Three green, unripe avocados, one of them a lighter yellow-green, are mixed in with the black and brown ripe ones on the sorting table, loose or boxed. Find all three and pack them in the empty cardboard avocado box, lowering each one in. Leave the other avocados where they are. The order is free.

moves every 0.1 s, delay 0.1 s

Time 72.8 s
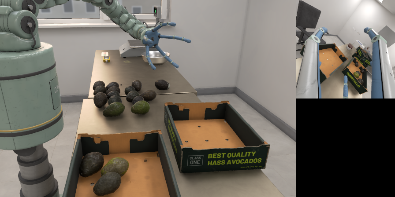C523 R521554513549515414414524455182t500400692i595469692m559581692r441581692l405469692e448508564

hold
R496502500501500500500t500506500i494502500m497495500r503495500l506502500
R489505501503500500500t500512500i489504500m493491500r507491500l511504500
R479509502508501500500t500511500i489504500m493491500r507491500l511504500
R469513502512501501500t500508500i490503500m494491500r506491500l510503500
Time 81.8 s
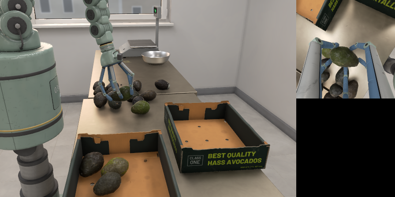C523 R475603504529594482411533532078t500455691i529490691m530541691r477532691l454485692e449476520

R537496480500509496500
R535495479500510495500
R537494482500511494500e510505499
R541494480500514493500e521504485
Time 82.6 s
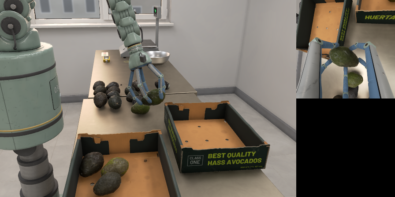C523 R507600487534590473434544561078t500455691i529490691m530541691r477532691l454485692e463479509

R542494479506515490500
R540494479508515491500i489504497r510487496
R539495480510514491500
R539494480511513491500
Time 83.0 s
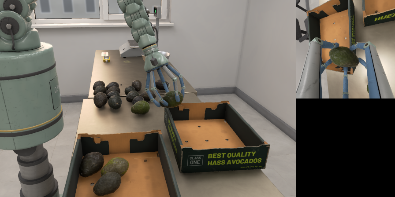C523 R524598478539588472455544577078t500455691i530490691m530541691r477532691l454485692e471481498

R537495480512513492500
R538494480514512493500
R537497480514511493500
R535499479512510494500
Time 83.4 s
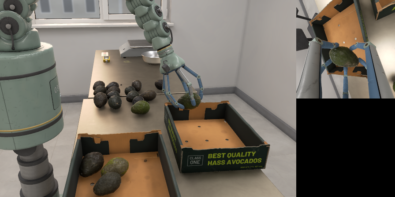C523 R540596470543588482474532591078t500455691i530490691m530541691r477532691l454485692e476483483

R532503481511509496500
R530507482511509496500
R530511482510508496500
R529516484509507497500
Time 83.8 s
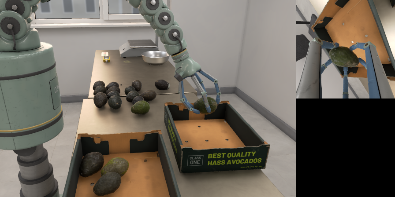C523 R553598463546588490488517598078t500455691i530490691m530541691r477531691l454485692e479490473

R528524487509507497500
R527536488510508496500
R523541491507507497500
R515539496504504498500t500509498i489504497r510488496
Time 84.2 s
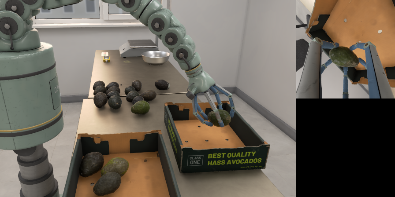C523 R566610458548587497498504600077t500455691i530490691m530541691r477531691l454485692e487505469

R508530500
R504522499
R504516499
R503513500
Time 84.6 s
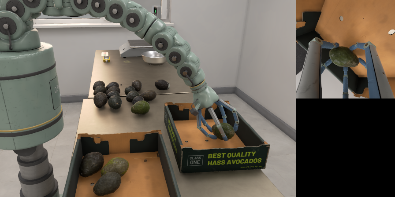C523 R570622458549587498500502600077t500455691i530490691m530541691r477531691l454485692e490522469

R501510500i489504497
Ri489504497
Ri489504497
Ri489504497
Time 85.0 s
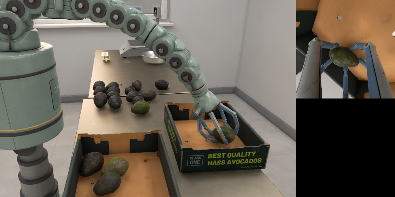C523 R570625458549587498500502600077t500455691i530490691m530541691r477531691l454485692e490525469

Ri489504497r510488496
Rt500506499i492503498m495492499r507492498l510503498
R500500499t500502500i498501500m498498500r502498500l503501500
Rt500499500i501500500m500501500r500501500l499500500
Rt500499500i501500500m501501500r499501500l499500500
R499497500t500498500i502499500m501501500r499501500l498500500
R498491501t500498500i502499500m501502500r499501500l498499500
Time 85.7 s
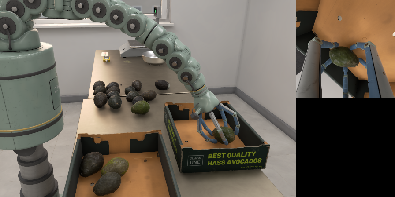C523 R570625458549587498500502600082t500453691i531490692m531543691r476533691l452484692e490525469

R496484501t500494500i508497500m504505500r495506500l494498500
R493477501t500489500i520494500m507510500r491513500l490497500
R491469500i522493500m506508500r491512500
R486460498499500502500t500495500m502503500l497499500
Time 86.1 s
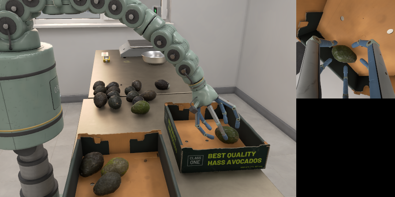C523 R568617458550587498500502600102t500444691i546485692m537551692r469542692l444482692e489517469

R479455496498500503500m499498500l502501500
R470456493497499504500i501500500m498497500
R462462488497499504500m497496500
R455471485496499505500
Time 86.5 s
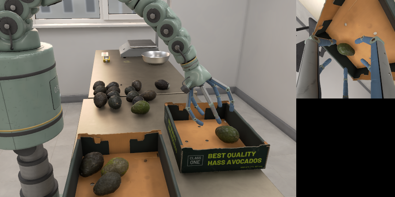C523 R558599455547588496500505600107t500441691i556482692m536550692r466547691l444482692e483497466

R451480483495499506500e473464480
R449487479495499507500
R449492478495499507500
R447496476494499507500
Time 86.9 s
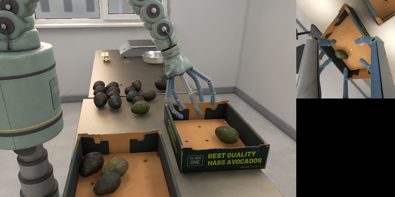C523 R537591448542590490498512599105t500441691i556482692m535548692r466547691l444482692e472481458

R446498477494498507500
R446499476494498507500
R447498476495499507500
R447499476495499507500
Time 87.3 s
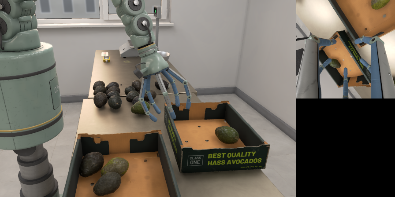C523 R512590437534592482493521598105t500441691i556482692m535548692r466547691l444482692e463470457

R448498477495499507500
R448499476495499507500
R448501477496499506500
R450504477496499505500
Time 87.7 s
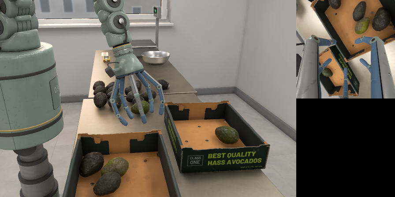C523 R493589428528593477490526596105t500441691i556482692m535548692r466547691l444482692e457467458

R453508478497500505500
R464512482498500504500
R477513486499500502500e500514498
R489511492e503512498
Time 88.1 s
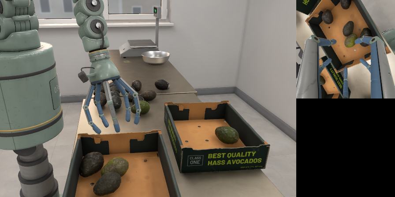C523 R474594419523594474488530595105t500441691i556482692m535548692r466547691l444482692e453471459

R497508497e503508499
R499504499e502504500
Re500500500
hold
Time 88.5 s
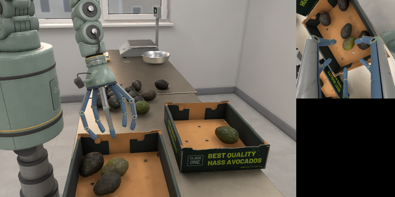C523 R473596418523594474488530595105t500441691i556482692m535548692r466547691l444482692e454474459

hold
Rt500503500i504499500m499499500r501498500l501500500
Rt500508500i507498500m496494500r504494500l507502500
Rt500508500
Rt500507500i507498500m496495500r504495500l507502500
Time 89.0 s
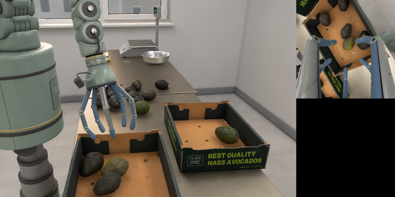C523 R473596418523594474488530595099t500445691i559481692m533546692r467545691l446482692e454473459

Rt500506500i507498500r503495500l506502500
Rt500506500i507498500r503496500l506502500
Rt500506500i507498499r503496500l505502500
Rt500505500i506498499r503496500l505502500
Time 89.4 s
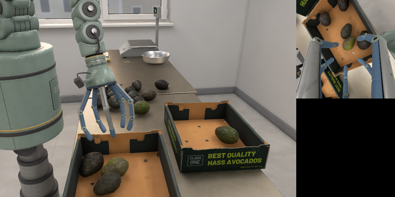C523 R473596418523594474488530595084t500454691i568478692m530541692r472539691l455485692e454473459

Rt500505500r503496500l505502500
Rt500505500r503496500l505502500
Rt500504500i502499501r503496500l505502500
Rt500503500r503496500l505502500
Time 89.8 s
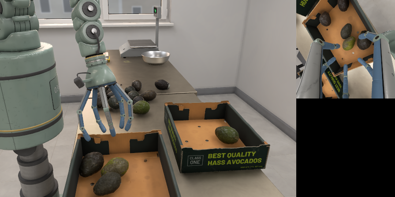C523 R473596418523594474488530595075t500461691i573476691m530541692r476533692l461487692e454473459

Rl505502500
Rl505502500
R501504499l505502500
R502510498l505502500
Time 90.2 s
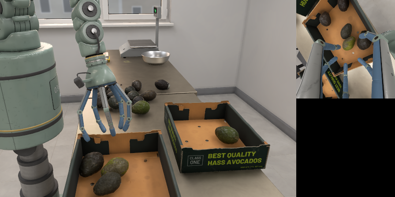C523 R473596418523594474488530595071t500463691i575476692m530541692r478530692l467489692e454473459

R503518495499500498500
R505526491499500496500
R507532490499500495500
R508536489499500495500
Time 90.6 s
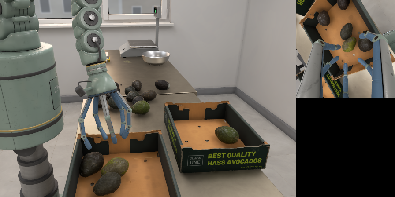C523 R474603416525593473488531594071t500463691i575476692m530541692r478530692l472491692e458483460

R510533490
R508528492
R506522494
R505519496e501518493
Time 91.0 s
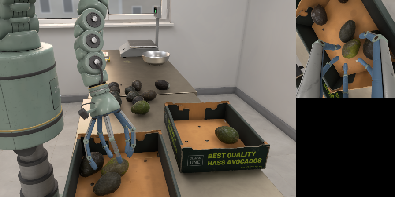C523 R478617412528592472490532594071t500463691i575476692m530541692r478530692l472491692e461499460

R505514496e501512492
R503508497500500499500e501508491
R500504498e500503494
R500502499e500503497
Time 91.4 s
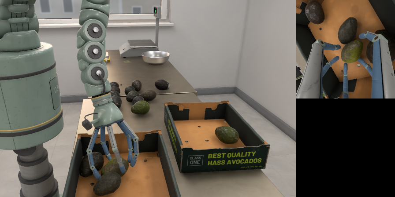C523 R480623410529592472490532594071t500463691i575476692m530541692r478530692l472491692e461504456

Re500501500
hold
hold
R500501500t500505500i496501500m497496500r503496500l506502500
R501502499
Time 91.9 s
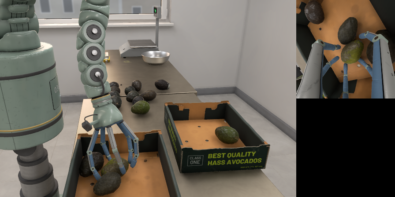C523 R480623410529592472490532594071t500463691i575476692m530541692r478530692l472491692e461504456

Rt500505500m497496500r503496500l506502500
R500501500t500505500i496501500m497496500r503496500l506502500
Rt500505500m497496500r503496500l506502500
R500500500t500505500i496501500m497496500r503496500l506502500
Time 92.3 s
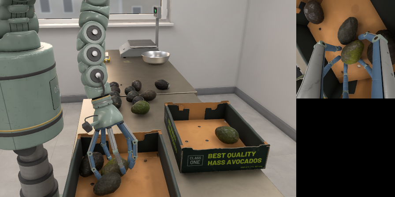C523 R480624410529592472490532594056t500471691i570477692m526536692r482524691l480494692e461505455

Rt500501500i496501500m500499500r503496500l501500499
Ri501500500r503496500
Rt500502499i499500500m498498499r501498499l505502498
Rt500508498i492503501m494492498r504494498l511504497
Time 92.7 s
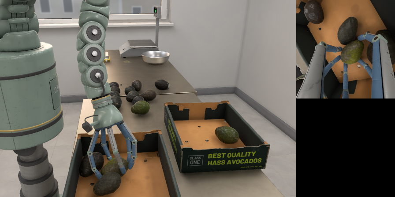C523 R480624410529592472490532594053t500472692i570477692m526536692r485521692l481494692e461505455

Rt500512496i484505500m490487496r508489495l516505494
Ri484505500m490486496r509488495l515505494
Rt500509497i487505500m489485496l514505495
Rm490486497
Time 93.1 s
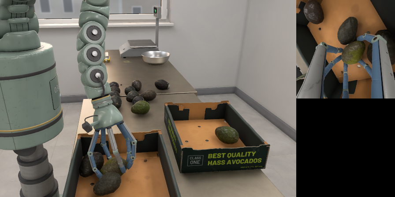C523 R480624410529592472490532594048t500477690i566479692m526536691r486519690l485495690e461505455

Ri488505500
R500499500t500506499i488505500r508491496l512505496
R500493500i488505500r508491496l512505496
R500486500i489506501r508491497l511505496
R500479500t500505498i488506500r509491496l512506495
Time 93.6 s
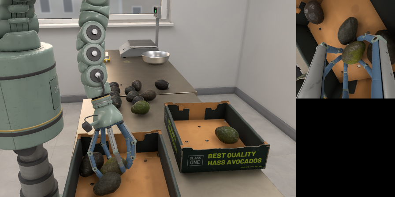C523 R480623410530591472490532594047t500478691i565479692m526536691r486519690l486495691e461504455

R500473500i489506500r509491496l511506495
R501462501i487507500m490487497r505497499l508504497
R505456504i487507500m489486496r504498499l507504497
R512459508i487507500r504499499l507504498
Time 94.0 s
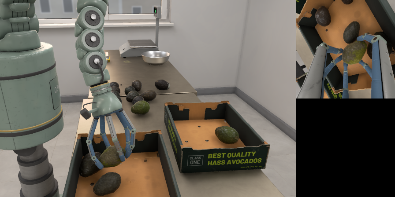C523 R480611410529591472490532594041t500479690i566479692m525534691r490514689l489496690e460493455

R517467511i487507500m491487497r505499499l507504498
R516478510i487508500m491488497r505499499l507504498
R513487508i487508500r505499499l506504497
R507495504i487508500m491487497r505499499l506504497
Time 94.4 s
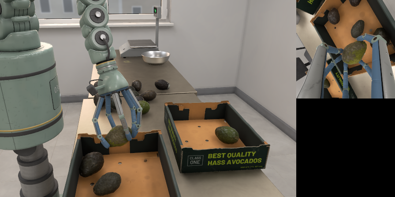C523 R486597414530591472490532594041t500479690i565479692m525534691r489515690l489496690e458477456

Rt500503499i487508500m492487497r505499499l506504497
Ri487508500m492487497r505500499l506504497
Ri487508500m492487497r506500499l506504497
R500500500i487508500m492486497r506500499l505504498
R504500502500499500500i487508500m492486497r506500499l505503498
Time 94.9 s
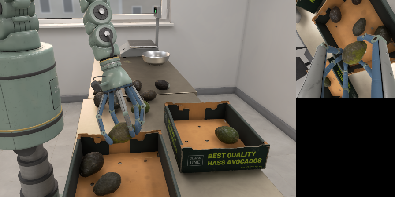C523 R488596415529591472490532594042t500479690i565479692m525534691r489515690l489496690e458476456

R510500505i487508500m492486497r505500499l505504498
R520499510500498500500i487508500m492487497r505500499l505504498
R531499515500497499500i487508500m493487497r505500499l505504498
R539498519500496498500t501503499i487508500m493486497r505500499l505504498
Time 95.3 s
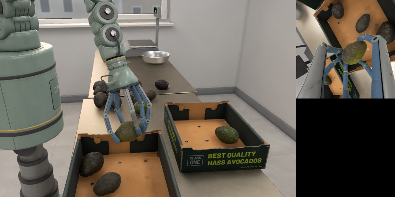C523 R494596417530591473488532594042t500479690i565479692m525534691r489515690l488496690e459475456

R546497521500494497500t501503499i486508500m492486497r505500499l505504498
R548497522500493497500t501503499i486508499m493486496r505500499l505504497
R549498523500492496500t501503499i486508500m493486497r505500499l505504498
R548498523499492496500t501503499i488508500m493486497r505500499l505504498
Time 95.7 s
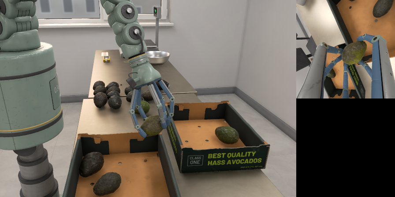C523 R513595426536590476481532593042t500479690i565479691m524534691r489515690l488496690e465476458

R548498523499492495500t501503499i488507500m493486497r505500499l505504498
R549501523500491495500i488507500m493486497r505500499l505504498
R549506522500491496500i487508500m493486497r505500499l505504498
R549511520499492496500t501504499i487508500m494486497r505500499l505504498
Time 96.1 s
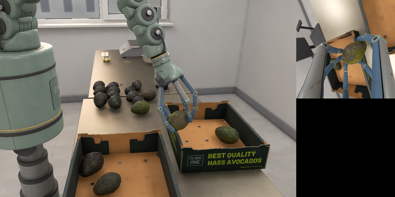C523 R534596436543588480472534590042t500478690i565479691m524534691r489515690l488496690e472481459

R549517518499493495500t501504499i487508500m494486497r505501499l505504498
R544526513499494495500t501504499i488507500m494486497r504501500l505504498
R537534505498495496500i488507500m494485497r505500500l505504498
R531536499t501503499i487508500m494485496r505500499l505504498
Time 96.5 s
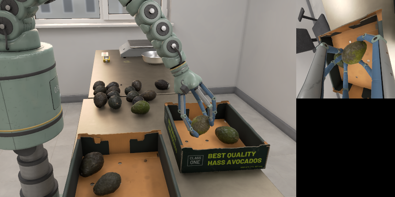C523 R554606443550585484465537586042t500479690i565479691m524534691r489515690l488496690e483498462

R522536497499498498500t501504499i487508500m494485497r505500499l505504498
R513530498500499499500t501504499i487508500m494485497r504500499l505504498
R509520498t501504499i487507500m494485497r504501499l505504498
R506515499t501504499i487507500m495485497r504501499l505504498
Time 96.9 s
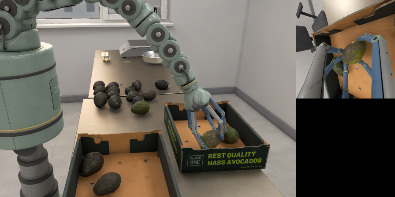C523 R561618442550585484464538585042t500479690i565479691m524534691r489515690l488496690e487510462

R505511499t501504499i487508500m495485497r504500499l505504498
R502510499t501504499i487508500m495485497r505500500l505504498
Rt501504499i487508500m495485497r505500500l505504498
Rt501504499i487508500m495485497r504500499l505504498
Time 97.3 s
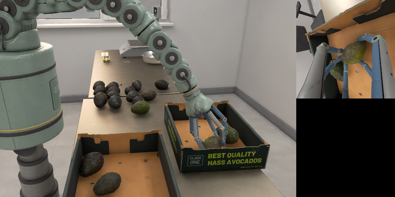C523 R562623441551585484464538585042t500479690i565479691m524534691r489515690l488496690e488517461

Ri487508500m495485497r504500499l505504498
Ri487508500m495485497r504500499l505504498
R501500500t500503499i490506500m496489498r503500499l503503498
Rt500501499i497502500m499496499r501500499l501501499
R500501500t500499500i501500500m500501500r500501500l499500500
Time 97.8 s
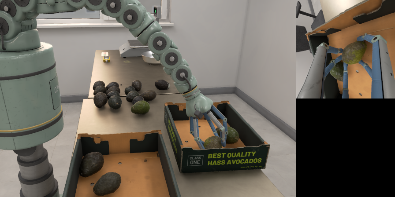C523 R563623441551585484464538585042t500478691i565479691m525534691r489515690l488496690e488517461

R499500500t500499500i501500500m501501500r499501500l499500500
R499498500t500498500i501500500m501501500r499502500l498499500
R497492501t500497500i502499500m501501500r498502500l497499500
R495485502t500492500i505498500m503504500r495506501l493498500
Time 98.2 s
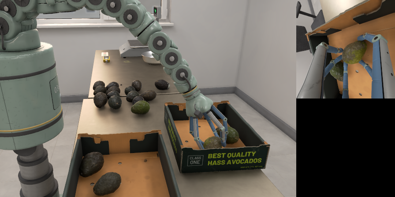C523 R562622441551584484464538585048t500476690i569478691m527537691r488517690l485495690e488516461

R492477503t500482501i511497500m506509500r489516501l482494501
R489471503t500478501i514495500m509512500r485520501l473491501
R485461505501500501500t500478501i515495500m510513500r485520501l470490501
R478456510502500502500t500483500i513496500m509512500r488516501l476492500
